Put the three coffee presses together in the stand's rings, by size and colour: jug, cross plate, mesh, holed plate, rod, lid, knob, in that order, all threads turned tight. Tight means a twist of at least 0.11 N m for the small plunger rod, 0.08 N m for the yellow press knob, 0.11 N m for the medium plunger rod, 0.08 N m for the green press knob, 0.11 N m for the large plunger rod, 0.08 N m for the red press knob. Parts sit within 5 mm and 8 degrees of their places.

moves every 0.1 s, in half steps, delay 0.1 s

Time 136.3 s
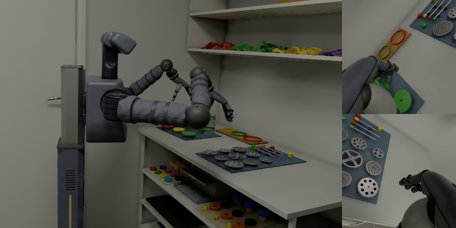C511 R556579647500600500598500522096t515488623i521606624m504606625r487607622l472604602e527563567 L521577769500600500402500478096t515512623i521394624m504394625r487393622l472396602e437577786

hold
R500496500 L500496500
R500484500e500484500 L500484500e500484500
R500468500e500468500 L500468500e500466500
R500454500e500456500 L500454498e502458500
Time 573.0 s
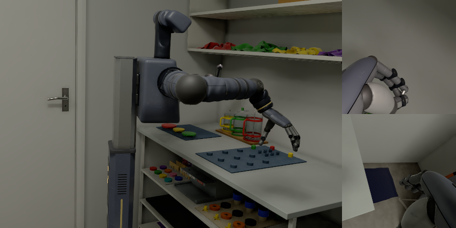C511 R600583558500600500596500471096t515488623i521606624m504606625r487607622l472604602e517532510 L614564830589536473471500404000t515463625i523447625m507448625r490457556l478458551e505575772

L498514509
L499516504
L500516500
L498512500
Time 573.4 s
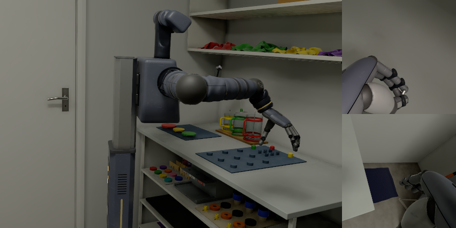C511 R600583558500600500596500471096t515488623i521606624m504606625r487607622l472604602e517532510 L614566833589536473471500404000t515463625i523447625m507448625r490457556l478458551e506575772

L495510505
L492504508
L490500509
L490498511
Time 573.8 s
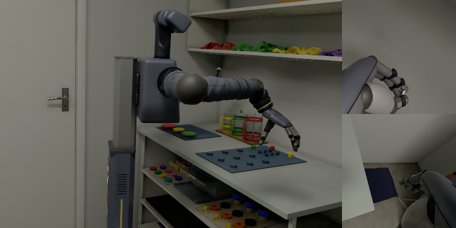C511 R600583558500600500596500471096t515488623i521606624m504606625r487607622l472604602e517532510 L613569834589536473471500404000t515463625i523447625m507448625r490457556l478458551e506576771

L490500509
L493506506
L499512502
L500514500
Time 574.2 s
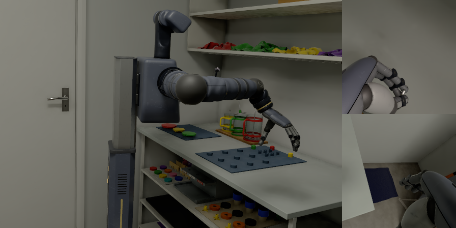C511 R600583558500600500596500471096t515488623i521606624m504606625r487607622l472604602e517532510 L611569835589536473471500404000t515463625i523447625m507448625r490457556l478458551e505575772

L501516498
L505516495501500506500
L510514489502500510500
L515512484503500514500
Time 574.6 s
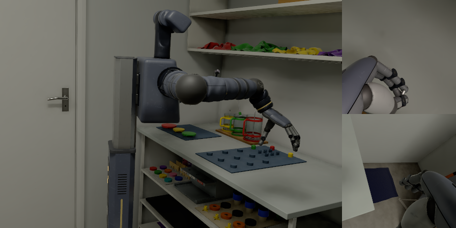C511 R600583558500600500596500471096t515488623i521606624m504606625r487607622l472604602e517532510 L612573835589537473471500404000t515463625i523447625m507448625r490457556l478458551e505576771

L518514479506500515500
L520514479506500517500
L520514479504500518500
L518514481504500516500t501489496m499508496
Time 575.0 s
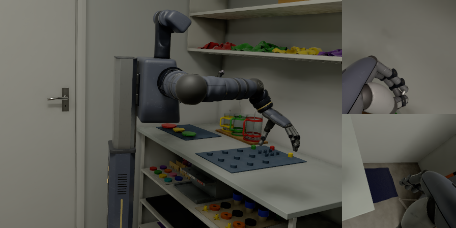C511 R600583558500600500596500471096t515488623i521606624m504606625r487607622l472604602e517532510 L615577831584548475471500404000t515463625i523447625m507448625r490457556l478458551e507575771

L515522484505500513500e508494500
L510534489502500510500
L505546495
L501556498500500502500
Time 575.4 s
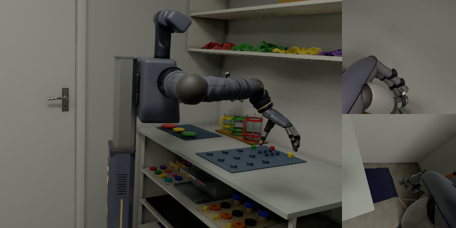C511 R600583558500600500596500471096t515488623i521606624m504606625r487607622l472604602e517531510 L619582828579557476471500404000t515463624i523447625m507448625r490457556l478458551e510575770

L500558500
L500554500
L500548500
L500538500
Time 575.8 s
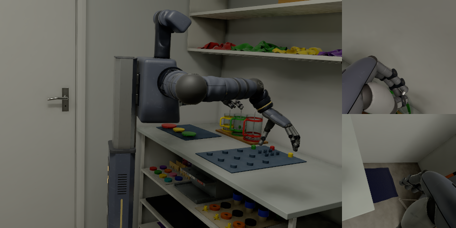C511 R600583558500600500596500471096t515488623i521606624m504606625r487607622l472604602e517531510 L619595828578558476471500404000t515463624i523447625m507448625r490457556l478458551e510578768

L500528498
L498514499
hold
L500502500
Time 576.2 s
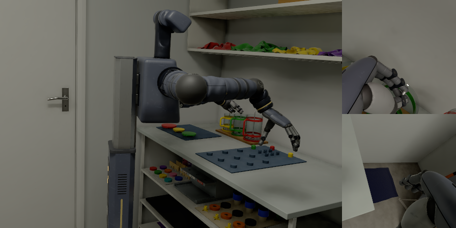C511 R600583558500600500596500471096t515488623i521606624m504606625r487607622l472604602e517531510 L619601828578557476471500404000t515463624i523447625m507448625r490457556l478458551e510580767

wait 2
Lt500492497i500501500m499506497
Lt500497499i500501500m500502499
Lt500501500i500499500m500499500
Lt500502500i500498500m500498500
Lt500503500i500496500m500497500
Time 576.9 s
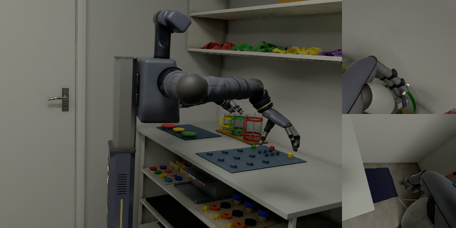C511 R600583558500600500596500471096t515488623i521606624m504606625r487607622l472604602e517531510 L619601828578558476471500404003t516464625i523447625m507446625r490457556l478458551e510580767

Lt500504500i500495500m500496500
Lt500511500i500487500m500485500r500502504l501502502
Li500487500r500501504l501503503
Lt500507500m499490500r500502507l500501504
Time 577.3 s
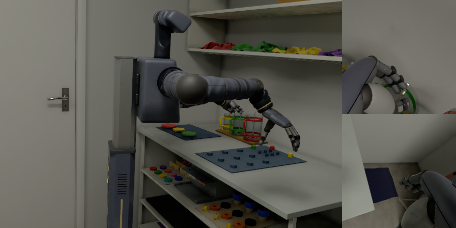C511 R600583558500600500596500471096t515488623i521606624m504606625r487607622l472604602e517531510 L619601828578558476471500404019t515471625i523438625m507437625r490458558l478460552e510580767

Ll500500503
Lr500500504l501500502
Lr500500502l501500502
Lr500500502
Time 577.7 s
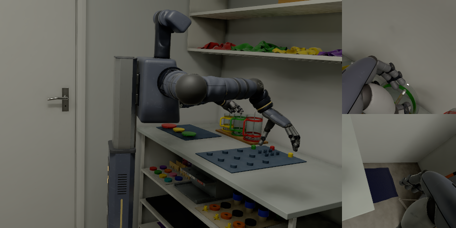C511 R600583558500600500596500471096t515488623i521606624m504606625r487607622l472604602e517531510 L619601828578558476471500404030t515476625i523431625m506431625r490459564l479461556e510580767

Lr500500502l500500502
L500496500
L500480500r500500501l500500502
L500464500
L498460500
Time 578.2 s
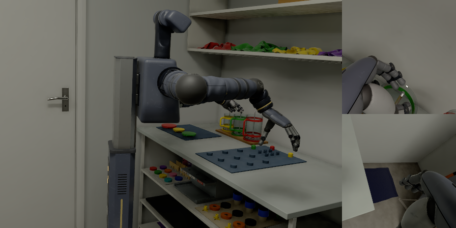C511 R600583558500600500596500471096t515488623i521606624m504606625r487607622l472604602e517531510 L619598828578558476471500404030t515476625i523431625m506431625r490459566l478461559e510580767

L498466500
L500480500
hold
L500498500
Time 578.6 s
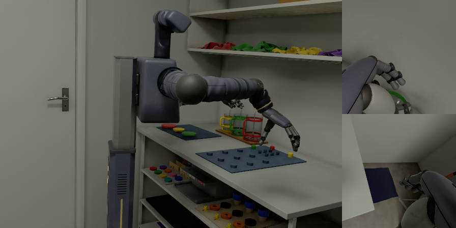C511 R600583558500600500596500471096t515488623i521606624m504606625r487607622l472604602e517531510 L619593828578558476471500404030t515476625i523431625m506431625r490459566l478461559e510578768

L500498500
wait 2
Lt499508500i499496501m499498500
Lt498510501m499496501
Lt497510501i499495501m499496501
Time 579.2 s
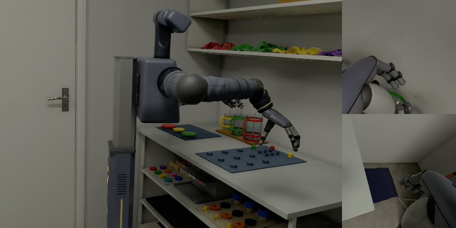C511 R600583558500600500596500471096t515488623i521606624m504606625r487607622l472604602e517531510 L619592828578558476471500404032t515477625i523430625m506430625r490459566l478461559e510578768

Lt498510500i499495500m499496501
Lt498510500m499496501
Lt498510499i499495500m499496501
Lt498510499i499495500m500496501
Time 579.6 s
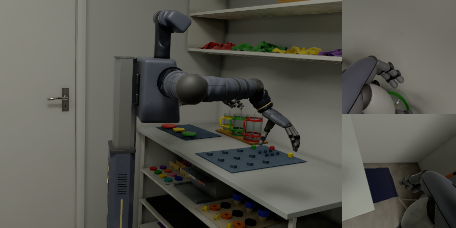C511 R600583558500600500596500471096t515488623i521606624m504606625r487607622l472604602e517531510 L619592828578558476471500404051t512490625i522424626m505425627r490459566l478461559e510578768

Lt498510499m500496501
Lt499510499i499495500m500495501
Lt499509499i500495500m500495501
Lt499509498m500495501
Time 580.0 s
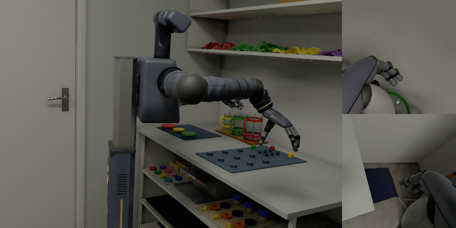C511 R600583558500600500596500471096t515488623i521606624m504606625r487607622l472604602e517531510 L619592828578558476471500404069t510503624i521419626m504420628r490459566l478461559e510578768

Lt499509497i500496500m500495500
L496500501t499510497i500495500m500495501
L479502505501496504500t499508497m500495500
L455506511502490510500t499507497i500495499m500495500
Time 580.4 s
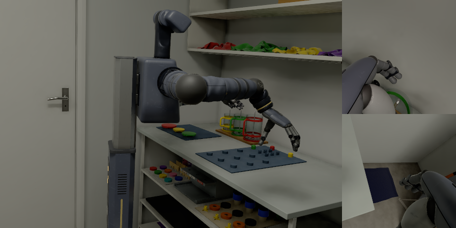C511 R600583558500600500596500471096t515488623i521606624m504606625r487607622l472604602e517531510 L619592828578558476471500404086t509514621i521413626m504414629r490459566l478461559e510578768

L428510517504486518500t499508496i500495499m500495500
L409514522503484522500t499509495m500495500
L397518525502482524500t499506497i500496500m500495500
L391526526500480527500i500496500m500495500e419486521
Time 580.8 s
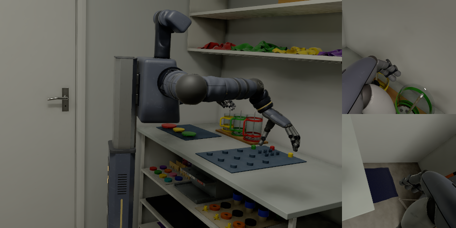C511 R600583558500600500596500471096t515488623i521606624m504606625r487607622l472604602e517531510 L604595832573567485481499402096t508524617i521407625m504408629r490459566l478461559e497579771

L392530528498480527500t499501499i500496499m500495499e422480519
L392532528496480528500t500503498i500496499m500495499e431478514
L392534528496480528500m500495499e437478511
L390536530496480528500i500499500m500495499e442478508
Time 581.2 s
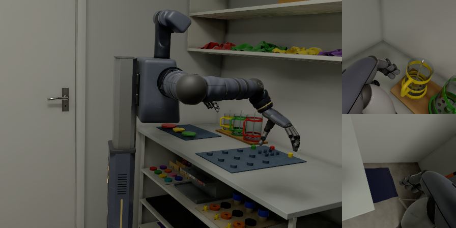C511 R600582558500600500596500471096t515488623i521606624m504606625r487607622l472604602e517531510 L580601837560580494497496400096t507528615i521402624m504402628r490459566l478461559e481576775

L390536530496480528500m500495499e448478506
L392534530494480528500i500499500m500495499
L392534528494480528500i500499500m500495499
L392534528496478528500m500495499
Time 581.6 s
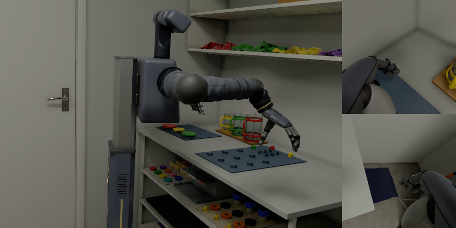C511 R600583558500600500596500471096t515488623i521606624m504606625r487607622l472604602e517532510 L555609844543590500513493401096t507529614i521401624m504395627r490459566l478461559e469571776

L392536530496478528500i500499500m500496499
L392536530496480528500m500496499
L392536530496480528500m500497499e477488499
L394536529496480528500i500499500m500497499e484486502
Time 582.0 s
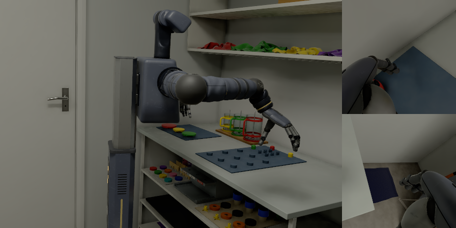C511 R600583558500600500596500471096t515488623i521606624m504606625r487607622l472604602e517532510 L531617850524597502530494405096t507529614i521399624m504390626r490459566l478461559e462570775

L404532527496482526500m500497499e490490502
L417528524497484521500i500499500m500497499e494494501
L438520517498488517500i500499500
L458514512499492513500i500499500
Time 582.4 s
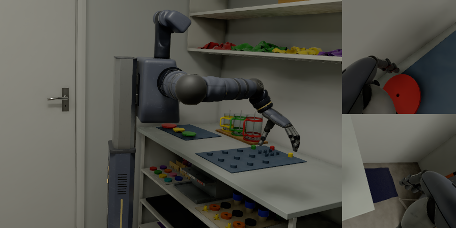C511 R600583558500600500596500471096t515488623i521606624m504606625r487607622l472604602e517532510 L509624855506600501543498410096t507529614i521398624m504386625r490459566l478461559e459568775

L479508505i500499500
L494502501500498502500i500498500
hold
Li500497499
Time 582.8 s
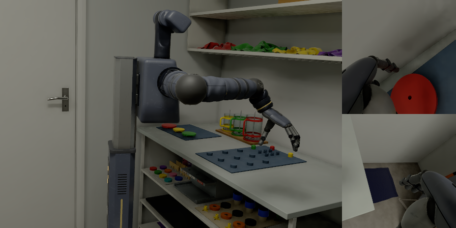C511 R600582558500600500596500471096t515488623i521606624m504606625r487607622l472604602e517532510 L502626856501600500547500412096t507529614i521396624m504385625r490459566l478461559e459568775

L500502500i500496499
L502514500
L501528498i500497499
L501534498i501496498
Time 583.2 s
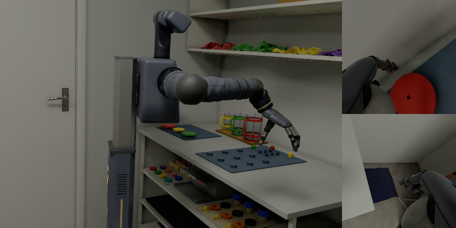C511 R600583558500600500596500471096t515488623i521606624m504606625r487607622l472604602e517532510 L503628856500600500547500412096t507529614i521391623m504385625r490459566l478461559e459568775

L500534500i500497499
L500528500i500497499
L500522500
Li500498499
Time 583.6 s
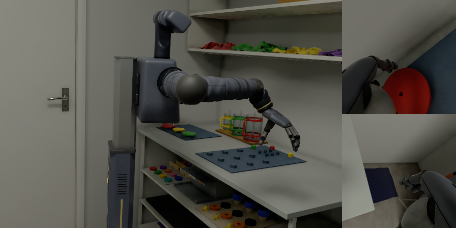C511 R600583558500600500596500471096t515488623i521606624m504606625r487607622l472604602e517532510 L503635856500600500547500412096t507529614i521389622m504385625r490459566l478461559e461571774

L500502500
hold
Li500497499
Lt500498501i500506502m500505501
Lt501490506i500502501m500506502
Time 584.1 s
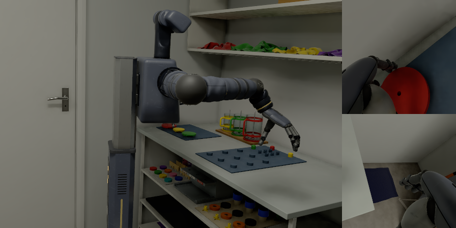C511 R600583558500600500596500471096t515488623i521606624m504606625r487607622l472604602e517532510 L503636856500600500547500412096t507529614i521388622m504385625r490459566l478461559e461572774

Lt501487507i500505502m500506502
Lt501493504i500503501m500506501
Lt501493503i500501501m500505501
Lt501493502i500501500
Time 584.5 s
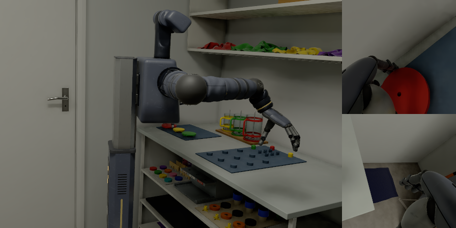C511 R600583558500600500596500471096t515488623i521606624m504606625r487607622l472604602e517532510 L503636856500600500547500412096t508518620i521394624m504393627r490459566l478461559e461572774

Lt501492503m500503500
Lt501497501i500497499
Lt497501499i500497499
Lm500502500
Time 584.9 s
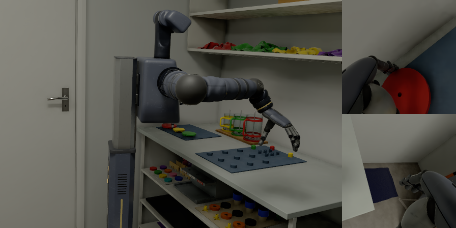C511 R600583558500600500596500471096t515488623i521606624m504606625r487607622l472604602e517532510 L503636856500600500547500412096t509515621i521393624m504396627r490459566l478461559e461572774

Lt498501500m499503500
hold
hold
Lt504495502i500498499m500504500
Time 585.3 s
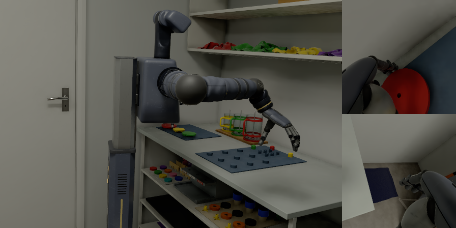C511 R600583558500600500596500471096t515488623i521606624m504606625r487607622l472604602e517532510 L503636856500600500547500412096t507517620i521392623m503398626r490459566l478461559e461572774

Lt504500500
Lt502502499
Lt498502499
Lt497499500m501502500
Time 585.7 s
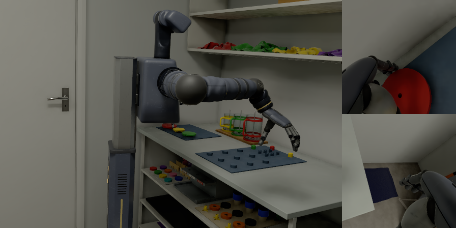C511 R600583558500600500596500471096t515488623i521606624m504606625r487607622l472604602e517532510 L503636856500600500547500412096t510518620i521392623m503399626r490459566l478461559e461572774

Lm501501500
Lt499499501m501500500
hold
hold
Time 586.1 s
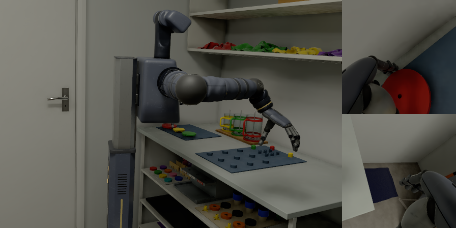C511 R600583558500600500596500471096t515488623i521606624m504606625r487607622l472604602e517532510 L503636856500600500547500412096t508518620i521392623m504399626r490459566l478461559e461572774

hold
Lt502490504m499505500
Lt503495502
Lt504497502m499506500
Lt504499501
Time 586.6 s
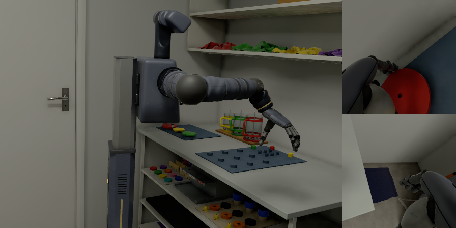C511 R600583558500600500596500471096t515488623i521606624m504606625r487607622l472604602e517532510 L503636856500600500547500412096t509516621i521392623m504399626r490459566l478461559e461572774

Lt502497501
Lt499496501
Lt497496501
hold
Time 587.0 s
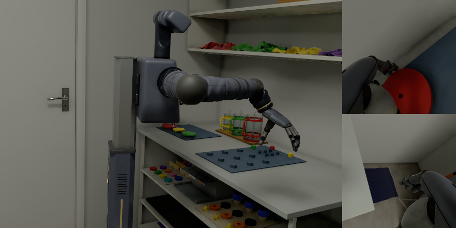C511 R600583558500600500596500471096t515488623i521606624m504606625r487607622l472604602e517532510 L503636856500600500547500412096t512518620i521392623m503401626r490459566l478461559e461572774

hold
L500480500
L500454500
L500430500
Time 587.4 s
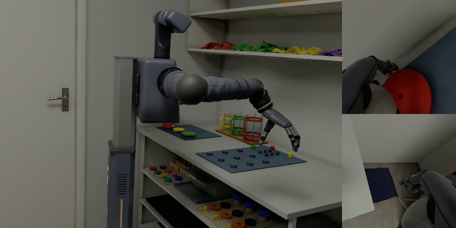C511 R600583558500600500596500471096t515488623i521606624m504606625r487607622l472604602e517532510 L503634856500600500547500412096t510517621i521392623m503403626r490459566l478461559e461571774

L498416499e482462510
L498408499
L500442500
L500482500
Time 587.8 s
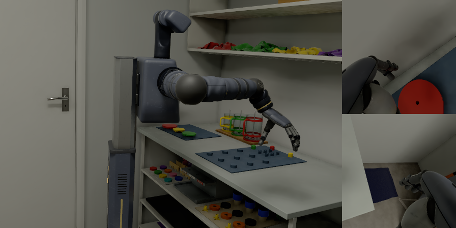C511 R600582558500600500596500471096t515488623i521606624m504606625r487607622l472604602e517531510 L502617856501600500547500412096t510514622i521392623m503405626r490459566l478461559e457564776

L500500500
hold
hold
L500490500
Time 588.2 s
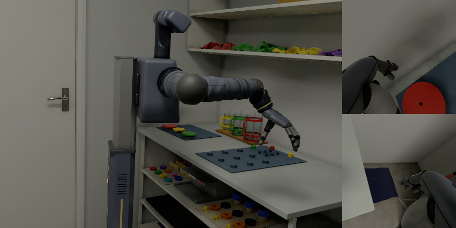C511 R600583558500600500596500471096t515488623i521606624m504606625r487607622l472604602e517532510 L503614856500600500547500412096t510514622i521392623m503405626r490459566l478461559e457564776

L500476500
L500470500
L500474498
L500482500
